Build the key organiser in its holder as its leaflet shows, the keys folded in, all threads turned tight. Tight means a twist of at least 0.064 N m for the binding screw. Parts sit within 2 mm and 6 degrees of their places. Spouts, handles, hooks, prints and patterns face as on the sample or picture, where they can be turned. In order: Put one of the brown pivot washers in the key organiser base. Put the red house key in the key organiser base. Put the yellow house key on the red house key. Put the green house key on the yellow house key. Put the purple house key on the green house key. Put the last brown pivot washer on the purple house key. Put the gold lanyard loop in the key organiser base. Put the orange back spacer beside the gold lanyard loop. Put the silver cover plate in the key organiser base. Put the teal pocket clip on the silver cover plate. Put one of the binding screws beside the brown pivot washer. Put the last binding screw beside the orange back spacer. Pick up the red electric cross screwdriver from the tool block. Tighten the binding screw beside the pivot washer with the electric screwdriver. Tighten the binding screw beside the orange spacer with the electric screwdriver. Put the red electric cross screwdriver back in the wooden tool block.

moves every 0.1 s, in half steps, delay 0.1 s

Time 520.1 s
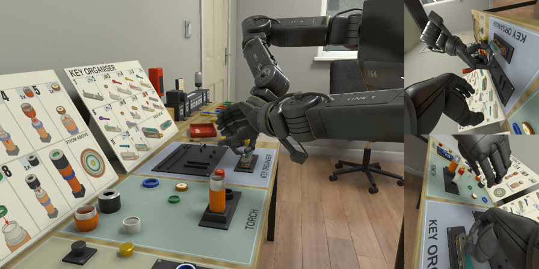C516 R526568443500600499410500457000t515530590i515547592m505537559r492534553l482533548e546492523 L511548417415548523489526404040t513487605i518434605m503434605r490433602l477432592e589513328

R504500501497556500500e487520467
R506500500497564500500e482506450
R507500499496570499500e478490438
R507498499497570500500e479476428
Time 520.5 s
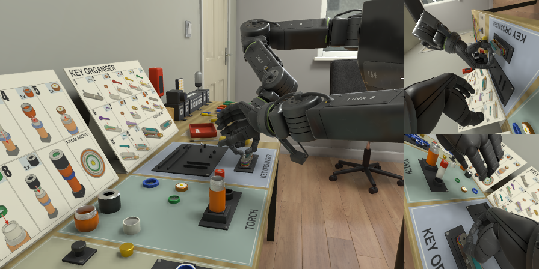C516 R526568443500600497401500484000t515530590i515547592m505537559r492534553l482533548e545494519 L511548418415548523489526404040t513487605i518434605m503434605r490433602l477432592e589513328

R506500500497560500500e483474432
R503498500497550500500e487466436
R503500500499538499500e492464443
R501498501500530500500e494466452
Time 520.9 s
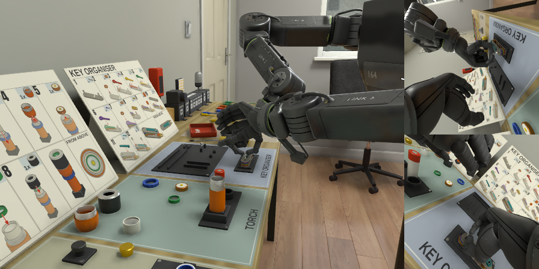C516 R527568442499600495402500520000t515530590i515547592m505537559r492534553l482533548e541489506 L511548417415548523489526404040t513487605i518434605m503434605r490433602l477432592e589513328

R501498501500520500500
hold
R501498501
hold
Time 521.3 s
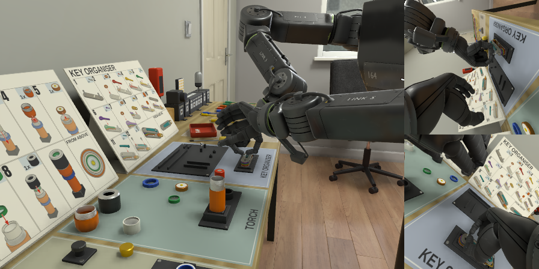C516 R527568442499600495404500529000t515530590i515547592m505537559r492534553l482533548e541486503 L511548417415548523489526404040t513487605i518434605m503434605r490433602l477432592e589513328

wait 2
R504500501497500503500e500494494
R504500501496500504500e500488494
R504502501e500486492
R503504503e500486489
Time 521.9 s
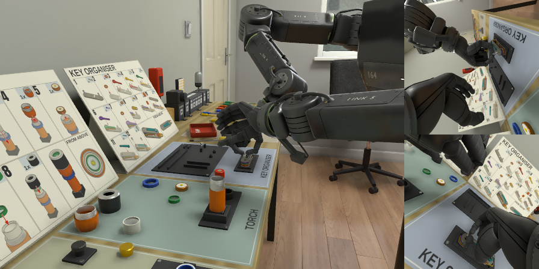C516 R527568443498600494404499529000t515530590i515547592m505537559r492534553l482533548e541485502 L511548417415548523489526404040t513487605i518434605m503434605r490433602l477432592e589513328

R503504503e500486489
R501504501e500484486
Re501484482
R501504501
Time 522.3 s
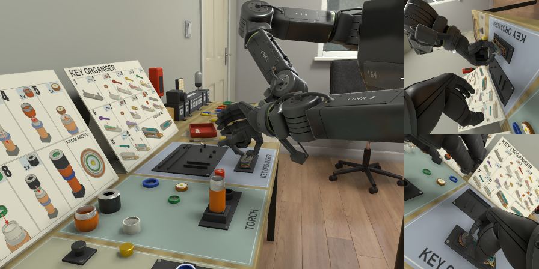C516 R527569443497600493404499529000t515530590i515547592m505537559r492534553l482533548e541483500 L511548417415548523489526404040t513487605i518434605m503434605r490433602l477432592e589513328

Re500490492
R501504501
Rt499501500
hold
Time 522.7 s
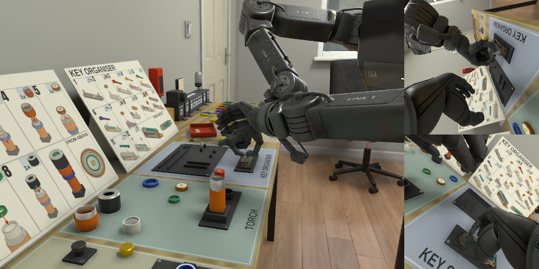C516 R527569443497600493404499529000t515530590i515547592m505537559r492534553l482533548e541481499 L511548417415548523489526404040t513487605i518434605m503434605r490433602l477432592e589513328

hold
R503498500
R504494501
R503492503
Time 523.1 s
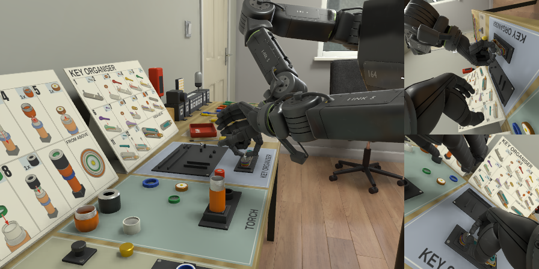C516 R527569443497600493404499529000t514530590i516546592m505537559r492534553l482533548e541481498 L511548417415548523489526404040t513487605i518434605m503434605r490433602l477432592e589513328

R503492503t500502499
hold
R501496501i500498499
hold
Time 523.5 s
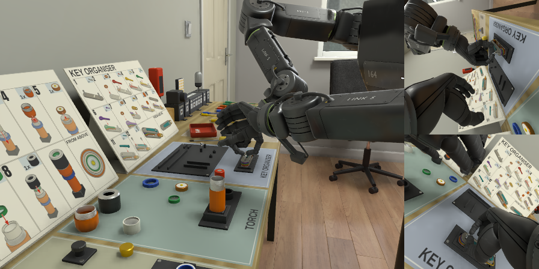C516 R527569443497600493404499529000t514531590i516546592m505537559r492534553l482533548e541480499 L511548417415548523489526404040t513487605i518434605m503434605r490433602l477432592e589513328

hold
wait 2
R501498504
hold
hold
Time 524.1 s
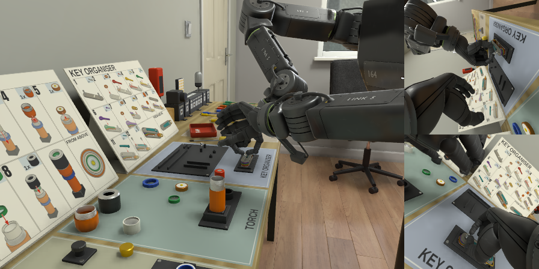C516 R527568443497600493404499529000t514531590i516546592m505537559r492534553l482533548e541480499 L511548417415548523489526404040t513487605i518434605m503434605r490433602l477432592e589513328

R501500501
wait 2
R503500500
R503502500
hold
R501504501
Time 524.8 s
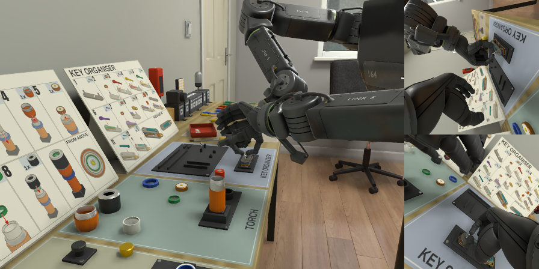C516 R527569443497600493404499529000t514531590i516546592m505537559r492534553l482533548e541480499 L511548417415548523489526404040t513487605i518434605m503434605r490433602l477432592e589513328

hold
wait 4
R501500501
hold
R501502501
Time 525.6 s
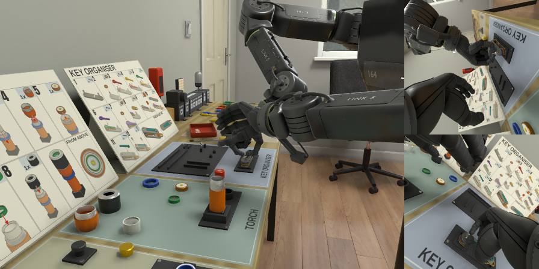C516 R527569443497600493404499529000t514531590i516546592m505537559r492534553l482533548e541481499 L511548417415548523489526404040t513487605i518434605m503434605r490433602l477432592e589513328

Rt501502499
R501502501
hold
hold
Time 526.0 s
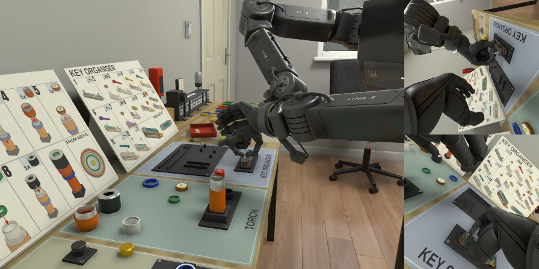C516 R527570443497600493404499529000t514531590i516546592m505537559r492534553l482533548e541481499 L511548417415548523489526404040t513487605i518434605m503434605r490433602l477432592e589513328

hold
R504500501
R504500504
hold
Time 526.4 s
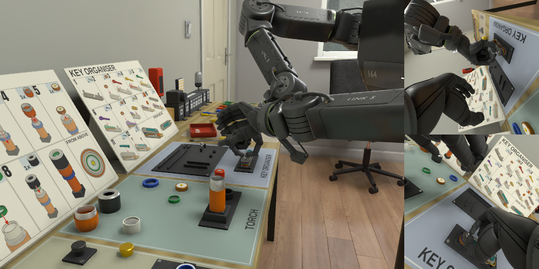C516 R527570443497600493404499529000t514531590i516546592m505537559r492534553l482533548e541481499 L511548417415548523489526404040t513487605i518434605m503434605r490433602l477432592e589513328

R503500503
hold
hold
Rt500501500i500499500
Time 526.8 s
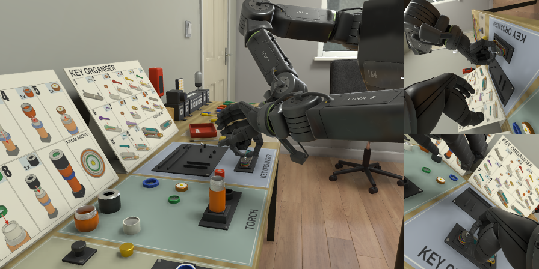C516 R527570443497600493404499529000t515531590i516546592m505537559r492534553l482533548e541481499 L511548417415548523489526404040t513487605i518434605m503434605r490433602l477432592e589513328

Rt500499500i500501500
hold
Rt500498500i500502500
Rt500497500i499505500m500500501r500500501l500500501
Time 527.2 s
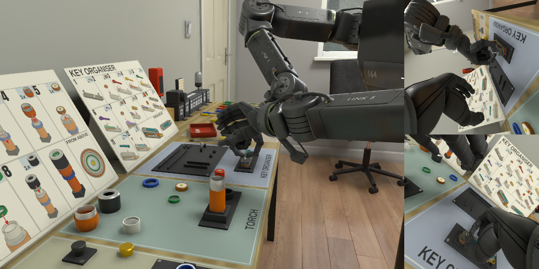C516 R527570443497600493404499529000t514530590i516547592m505537559r492534553l482533548e541481499 L511548417415548523489526404040t513487605i518434605m503434605r490433602l477432592e589513328

Rm500500502r500500502
hold
Ri500501500m500500502r500500502l500500501
Rl501500501
Rl501500501
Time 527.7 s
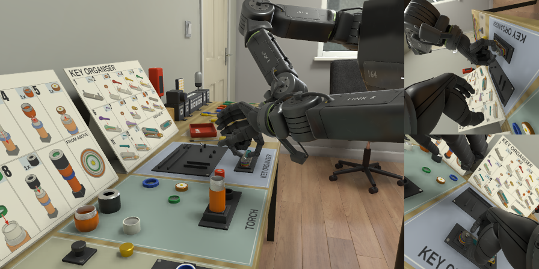C516 R527570443497600493404499529004t514527590i515551592m505537562r492534555l482533550e541481499 L511548417415548523489526404040t513487605i518434605m503434605r490433602l477432592e589513328

Rm500500501
Rl500500501
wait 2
R500488506500498500500t500499500i500501500e503486503 L506498511
R496480510500496500500 L508498523
R486478525500490500500 L511498534
R474484542501486501500 L514498542
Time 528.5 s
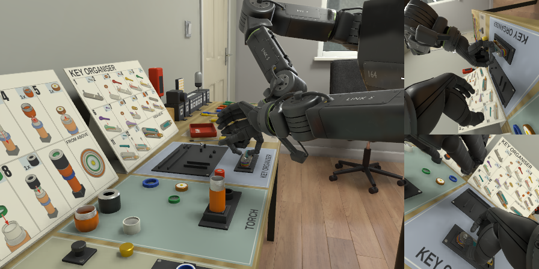C516 R527568444497600493404499527005t514527590i515552592m505537562r492534555l482533550e541480499 L512548419415548523489526404040t513487605i518434605m503434605r490433602l477432592e588513328

R457490568503478500500 L514500545
R446496588504470499500e527500612 L514500545
R436498603504464499500e541522643 L513498538
R432498610506462500500e552542651 L510498530
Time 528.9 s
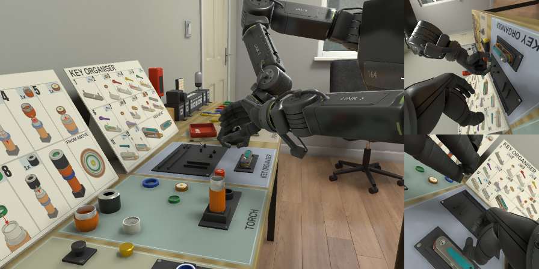C516 R519567454499600495401499515006t514526590i515552592m505537562r492534555l482533550e544477511 L514548426415548523489526404040t513487605i518434605m503434605r490433602l477432592e585516331

R430498614506462500500e563552646 L507498518
R429498613504462501500e569550629
R433500609504464501500e565546602
R438498599504466501500e559538582
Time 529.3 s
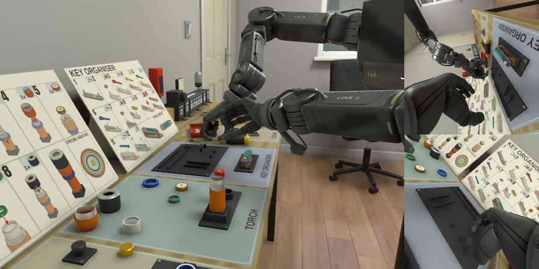C516 R508567472500600497400500493006t514526590i515552592m505537562r492534555l482533550e553484535 L515548429415548523489526404040t513487605i518434605m503434605r490433602l477432592e584517333

R452500579504472501500e544532552
R465502558504480501500e528522534
R479510535e511514511 L503500500
R490512518501494501500
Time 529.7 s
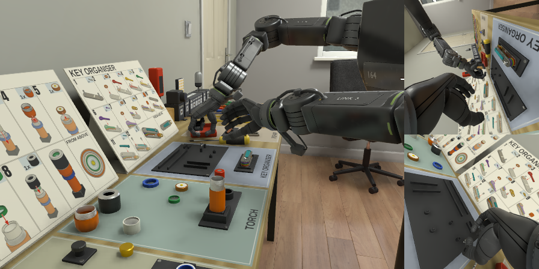C516 R500567485500600500402500478006t514526590i515552592m505537562r492534555l482533550e561489546 L515548429415548523489526404040t513487605i518434605m503434605r490433602l477432592e584517333

hold
hold
R501500499
hold
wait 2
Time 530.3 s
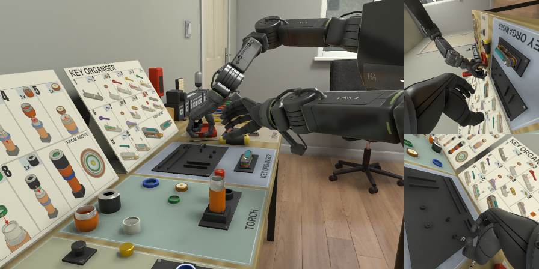C516 R499569486500600500403500477006t514526590i515552592m505537562r492534555l482533550e562490546 L515548429415548523489526404040t513487605i518434605m503434605r490433602l477432592e583517333

hold
R503498497
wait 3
R501508499
R504516499
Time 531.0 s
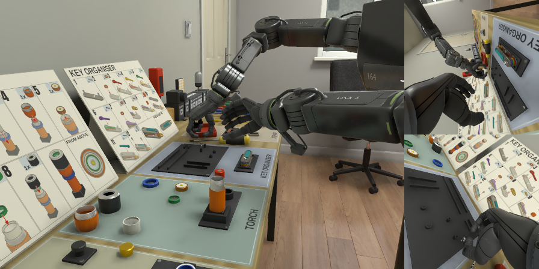C516 R499569486500600500403500477006t514526590i515552592m505537562r492534555l482533550e561490546 L515548429415548523489526404040t513487605i518434605m503434605r490433602l477432592e583517333

R504522499
R504520499
R503518500
R503514500
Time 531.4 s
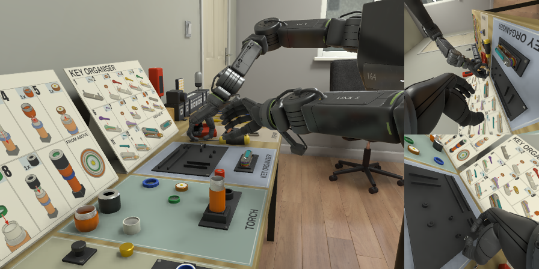C516 R499572486500600500403500476006t514526590i515552592m505537562r492534555l482533550e561492546 L515548429415548523489526404040t513487605i518434605m503434605r490433602l477432592e583517333

hold
hold
hold
hold
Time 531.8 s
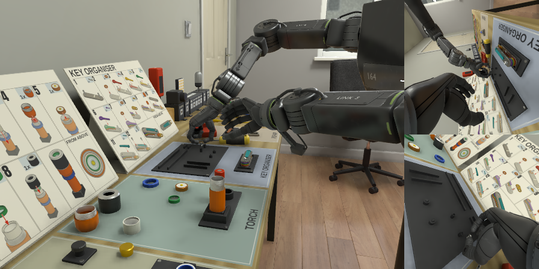C516 R499574486500600500403500477006t514526590i515552592m505537562r492534555l482533550e561493545 L515548429415548523489526404040t513487605i518434605m503434605r490433602l477432592e583517333

Rt500505500i500495500
hold
Ri500495500
Rt500503500i501495499
Rt500497500
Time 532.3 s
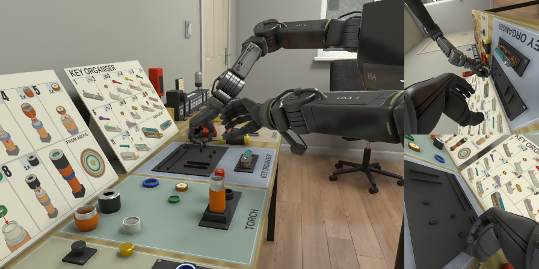C516 R499574486500600500403500477000t514531591i515547592m506537562r492534555l482533550e561493545 L515548429415548523489526404040t513487605i518434605m503434605r490433602l477432592e583517333

Rt500500499i500498499m500500499r500500499l500500499
Rm500500498r500500498l500500498
Rt501503499i500499500
Rm500500498r500500498
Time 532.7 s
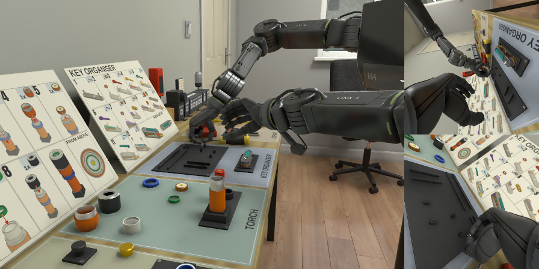C516 R499574486500600500403500477000t514529590i516546592m506537561r492534554l482533549e561493545 L515548429415548523489526404040t513487605i518434605m503434605r490433602l477432592e583517333

Rl500500499
hold
Rm500500499
hold
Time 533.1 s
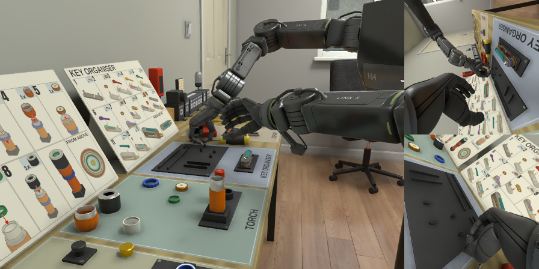C516 R499574486500600500403500477000t515530590i516546592m506537559r492534553l482533548e561493545 L515548429415548523489526404040t513487605i518434605m503434605r490433602l477432592e583517333

R501494499
R501484499
R504470499e507500507
R510458493500498500500e511496511
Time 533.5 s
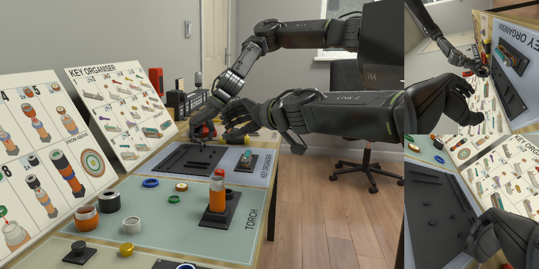C516 R499573486500600500403500476000t515530590i516546592m506537559r492534553l482533548e561493546 L515548429415548523489526404040t513487605i518434605m503434605r490433602l477432592e583517333

R531460475500492500500
R552470453500484500500
R571484438500478500500
R581494431500476500500
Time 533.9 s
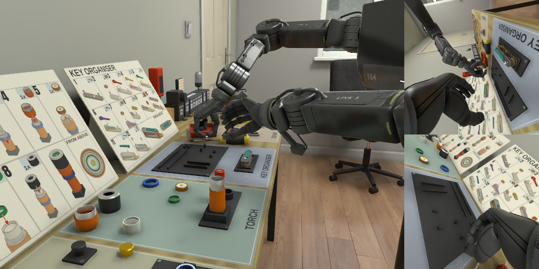C516 R504567482500600500404500472000t515530590i515546592m506537559r492534553l482533548e563492547 L515548429415548523489526404040t513487605i518434605m503434605r490433602l477432592e583517333

R585498427500474500500
R586500425500474500500e483504483
R585500427499474499500e479504476
R582502429499476499500e476504473
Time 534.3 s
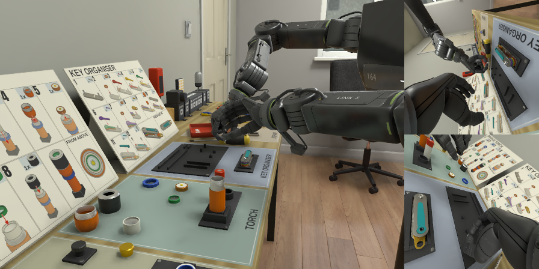C516 R519567468499600500410500457000t515530590i516546592m506537559r492534553l482533548e561493545 L515548429415548523489526404040t513487605i518434605m503434605r490433602l477432592e583517333

R568500441499480499500
R552500453500484500500
R537500469500488500500
R525500480
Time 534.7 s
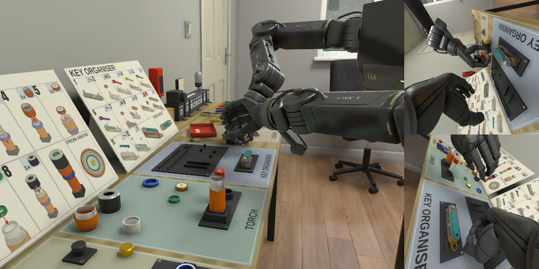C516 R528567461500600500414500449000t515530590i515546592m506537559r492534553l482533548e558494543 L515548429415548523489526404040t513487605i518434605m503434605r490433602l477432592e583517333

R516500487
hold
hold
R503498500
